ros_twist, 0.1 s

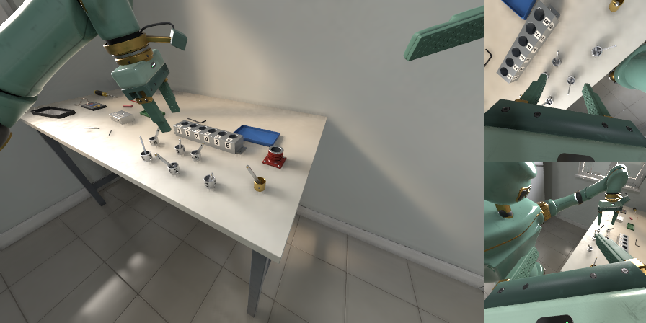R 454 -78 292, -34 89 -31, 83 44 34, 110. L 561 328 168, 24 -8 -97, -91 -37 -19, 70. Camera 284 32 315, 74 29 -61, 37 -93 0

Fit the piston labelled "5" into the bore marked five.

right_twist: {linear: {x: 0.000, y: 0.000, z: 0.000}, angular: {x: 0.00, y: 0.00, z: 0.00}}
right_gripper: {position: 0.110}
left_twist: {linear: {x: 0.126, y: -0.053, z: -0.077}, angular: {x: 0.24, y: 0.39, z: -0.50}}
left_gripper: {position: 0.070}
